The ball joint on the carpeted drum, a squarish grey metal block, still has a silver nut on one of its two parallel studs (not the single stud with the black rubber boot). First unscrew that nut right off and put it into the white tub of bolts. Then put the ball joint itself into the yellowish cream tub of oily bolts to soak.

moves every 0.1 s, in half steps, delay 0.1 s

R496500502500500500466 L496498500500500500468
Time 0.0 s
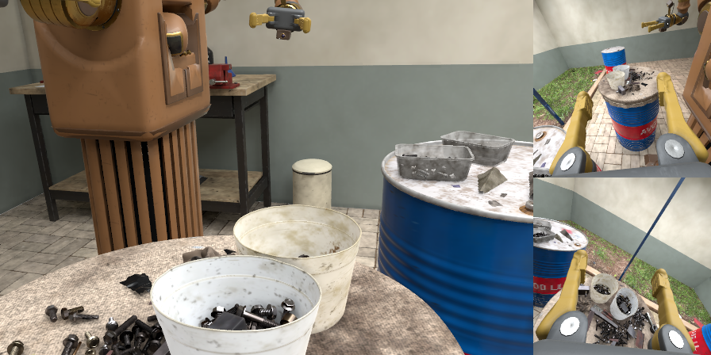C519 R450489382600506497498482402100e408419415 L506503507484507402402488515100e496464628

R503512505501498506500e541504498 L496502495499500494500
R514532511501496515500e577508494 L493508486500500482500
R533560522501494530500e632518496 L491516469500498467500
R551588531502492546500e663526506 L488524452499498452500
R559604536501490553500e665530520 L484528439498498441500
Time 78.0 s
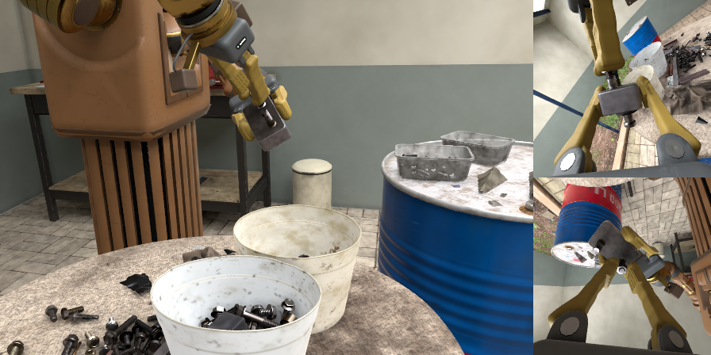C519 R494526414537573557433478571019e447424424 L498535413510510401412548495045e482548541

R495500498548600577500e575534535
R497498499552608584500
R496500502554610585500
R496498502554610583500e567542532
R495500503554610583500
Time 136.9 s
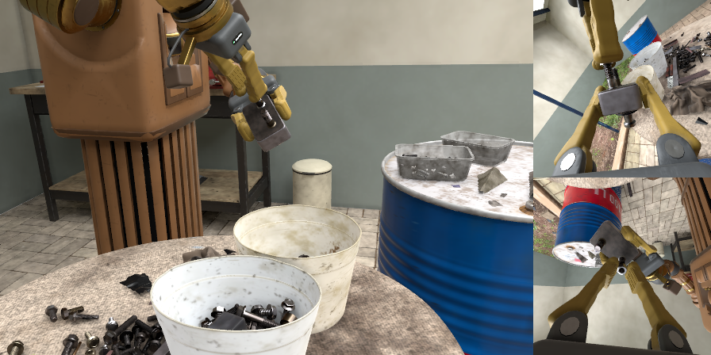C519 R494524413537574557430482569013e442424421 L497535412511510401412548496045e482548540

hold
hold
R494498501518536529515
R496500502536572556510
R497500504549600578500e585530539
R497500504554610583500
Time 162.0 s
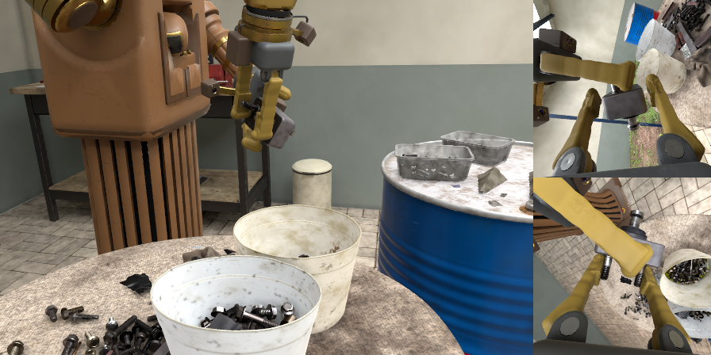C519 R493537412482595525547531417050e472436453 L498535413511509401450586503072e491542542

hold
L494500514
R496494502 L491498536
L488494566
L484490599
R498496496500504496500 L478484620e526514603
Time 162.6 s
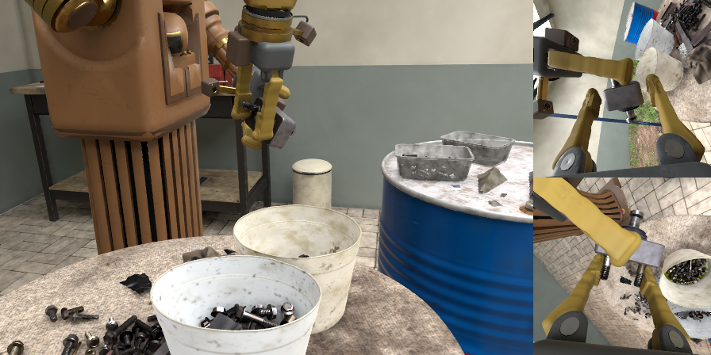C519 R493537412483595526547531417050e472436453 L497534422511510401450586503072e492545550

R501498484497508493500 L470480630e521512612
R503502465494518487500 L463474631e516508612
R506506448491526482500 L460470628e513500609
R509508436490534478500 L460472615
R510510429487536477500 L465478593
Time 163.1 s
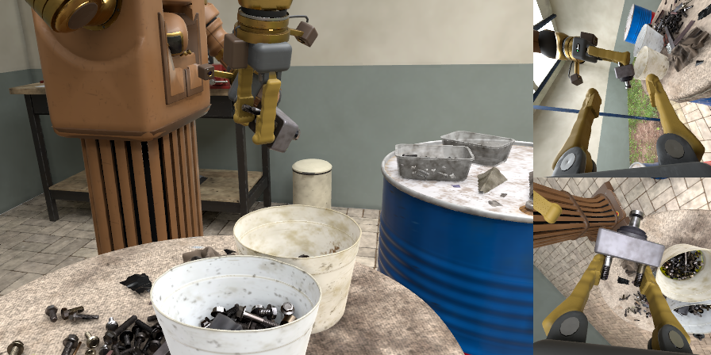C519 R494538406492597524539525411050e471436448 L492530446511510401450586503072e492549574

R510510424486536476500 L474484561
R512510423485536474500 L484492532
R512508423485538474500e505526451 L490496512
R512508423485538474500
R510508424486538476500
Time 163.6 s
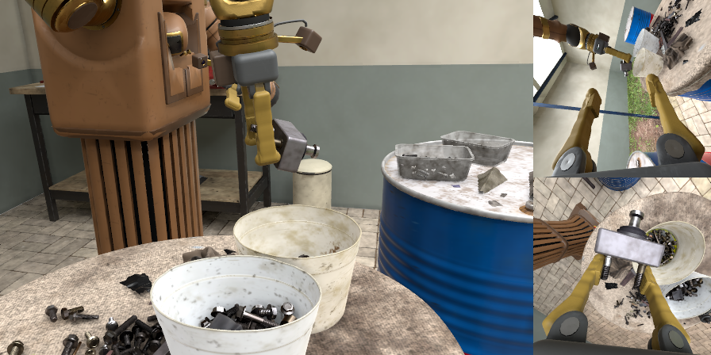C519 R498542388515598512514510401050e469437438 L488527456511510401449586503072e492549580

R510512424486538476500
R508524429487534477500
R506544439488530479500
R504562458490520485500
R500574478
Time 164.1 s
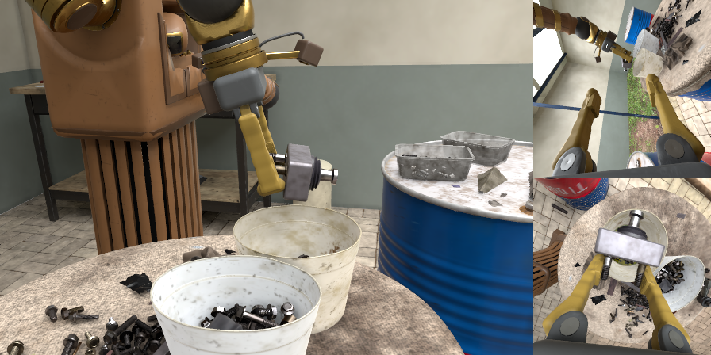C519 R500548375529596499492501400050e466440426 L488527456511510401449586503072e492549580

R497576493e527570460
R495574503e529570468
R495564503e528568475
R495554503
R496538502
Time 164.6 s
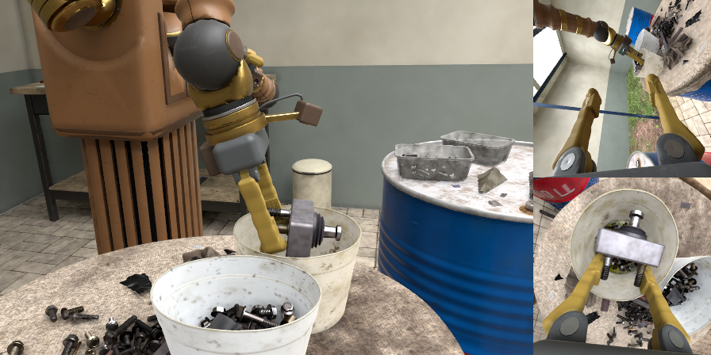C519 R501564373531595497490500401050e468450417 L489527456511510401449586503072e492549580

hold
hold
R495494503
hold
hold
hold
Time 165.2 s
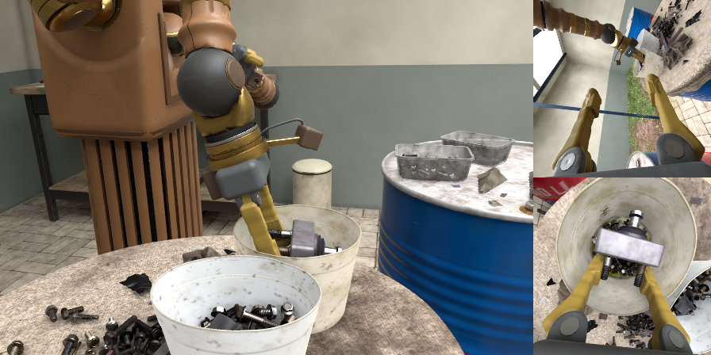C519 R501569373531595497490500401050e468452416 L489527456511510401449586503072e492549580

hold
R492490502 L494502501
L494504501
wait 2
L494500501
hold
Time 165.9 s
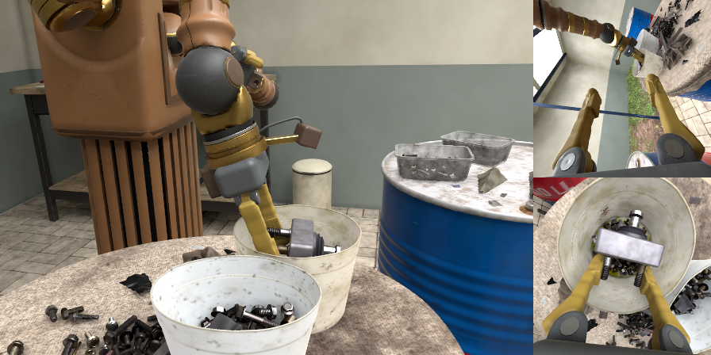C519 R500568373531595497490500401050e468451416 L488528456511510401449586503072e492549580

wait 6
R495496503
R495500503
R495504503
R494506501
R494508501
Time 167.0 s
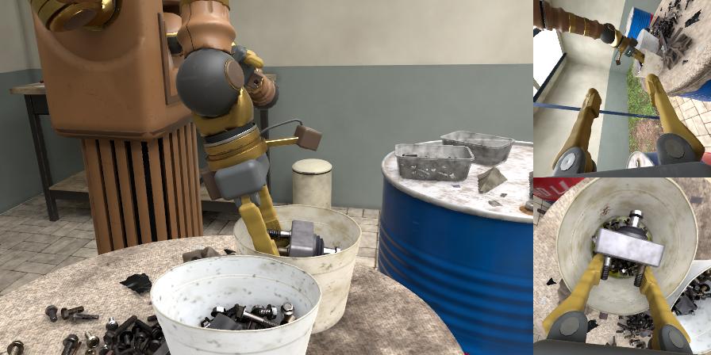C519 R500570373531595497490500401050e468452415 L488528456511510401449586503072e492549580

R495508503
R495508503
R495512503
R495516503
R495498503500500500500 L498498501500500500500
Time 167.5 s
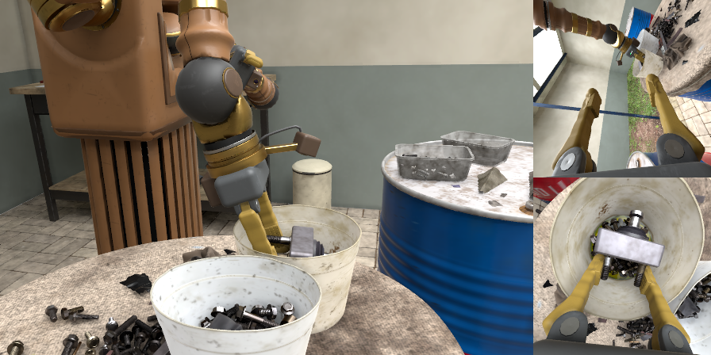C519 R500571373532595496489499401050e467453413 L488528456511510401450586503072e492549580

hold
hold
L496498502
hold
hold
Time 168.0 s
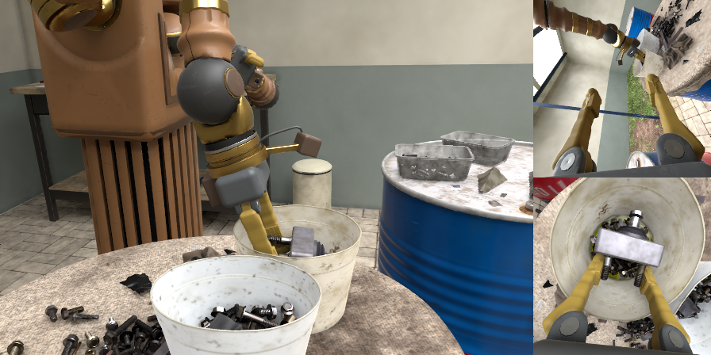C519 R500571373531595496489499401050e467453414 L489527457511510401449586503072e492549580

R494498501502500499514
R494498501502500499513
R494498501
hold
hold
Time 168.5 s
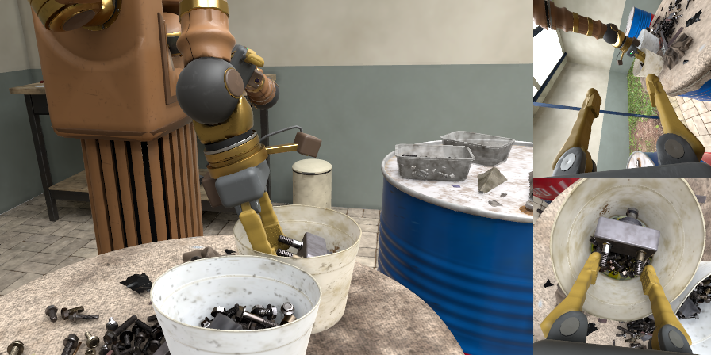C519 R500571373531595497490500401063e467453414 L489527457511510401449586503072e492549580

hold
hold
hold
R494500501
R494502501
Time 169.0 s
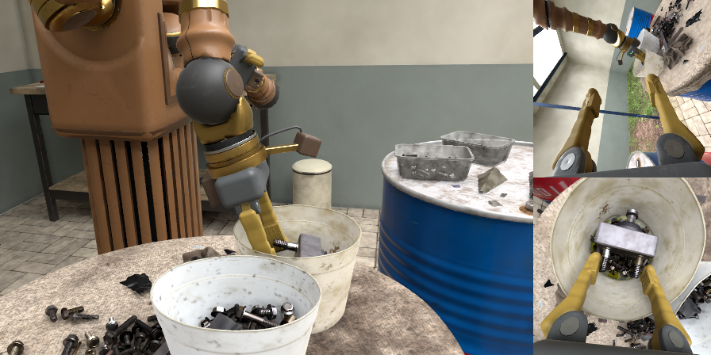C519 R500571373531595497490500401063e467453414 L489527457511510401449586503072e492549580

hold
R496502500
hold
hold
R494498501
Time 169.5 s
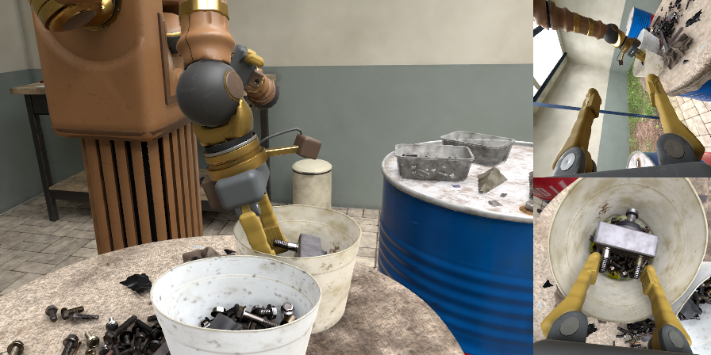C519 R500572373531595497490500401063e467454413 L489527457511510401449586503072e492549580

hold
hold
hold
hold
hold
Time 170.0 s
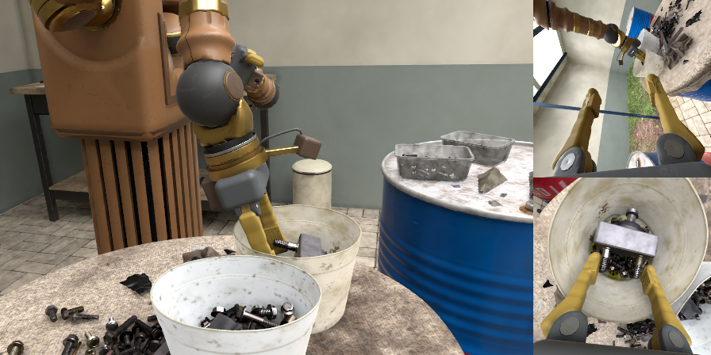C519 R500572373531595497490500401063e467454413 L489527457511510401449586503072e492549580

R489482501
R485464501
R483434502
R486412503
R487394502498500496500
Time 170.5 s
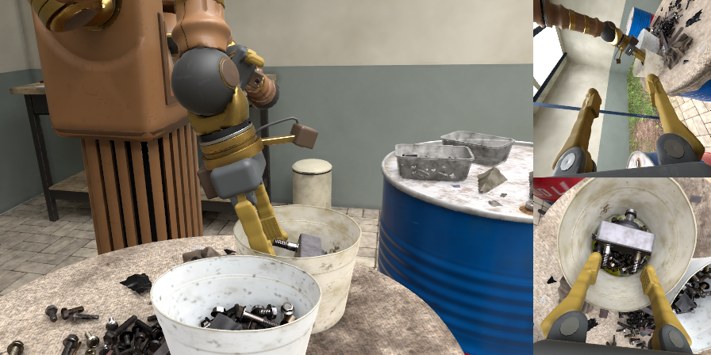C519 R499565373532595497490500401063e465447416 L489527456511509401449586503072e492549580

R487386502e505454560
R483380502498502492500e494450556
R475376503499502489500e485448552
R470376503499500485500e472446543
R470380503498500483500
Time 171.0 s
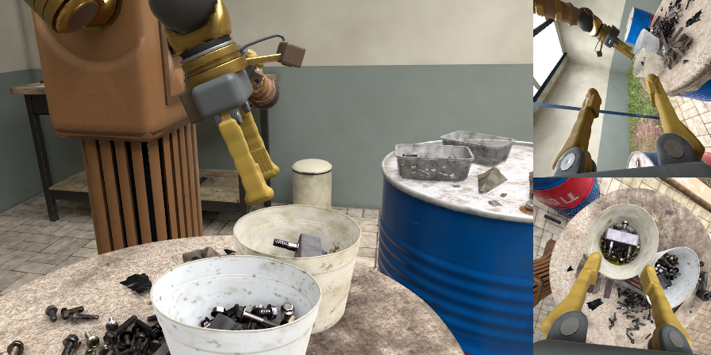C519 R496541374536593496489500401063e457430427 L489527457511509401449586503072e492549580

R475400503497500486500
R481424502499500489500
R487456502
R491480500
hold
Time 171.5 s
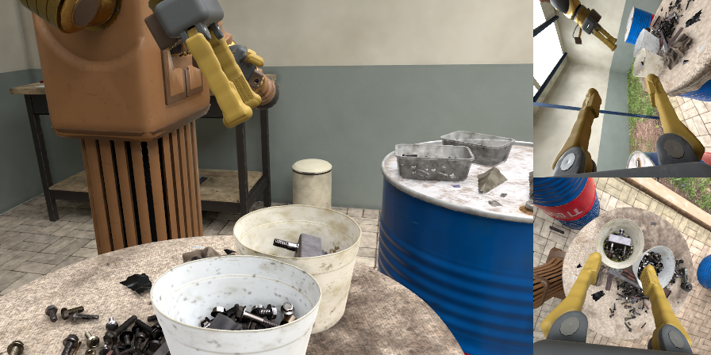C519 R492523374544590495489500401063e449422432 L489527457511509401449586503072e492549580

hold
hold
hold
hold
hold
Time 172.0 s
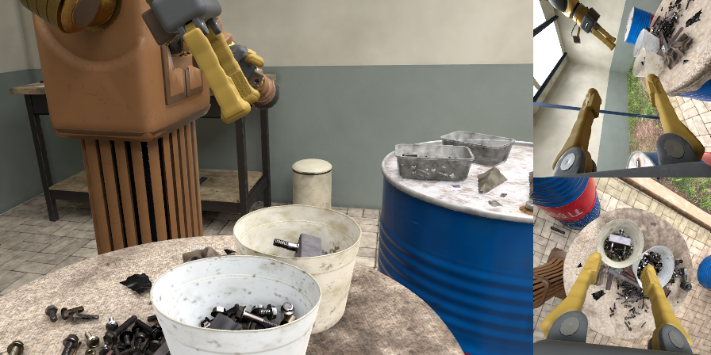C519 R492523374544590495489500401063e449422432 L489527457511510401449586503072e492549580

hold
hold
hold
hold
hold
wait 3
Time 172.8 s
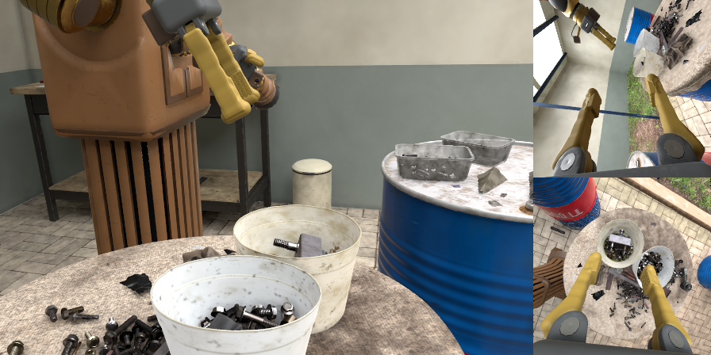C519 R492523374544590495489500401063e449422432 L489527457511510401449586503072e492549580

hold
hold
hold
hold
hold
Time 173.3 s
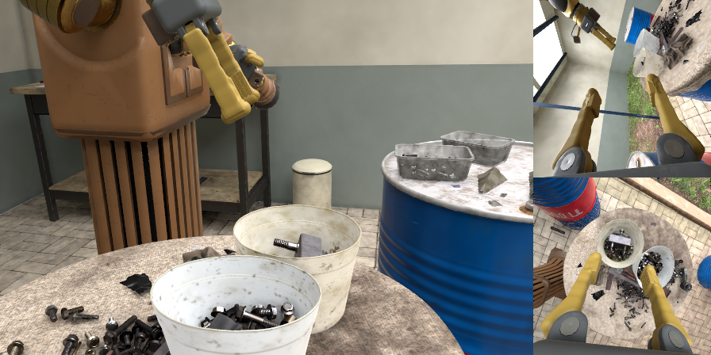C519 R492523374544590495489500401063e449422432 L489527457511510401449586503072e492549580

done
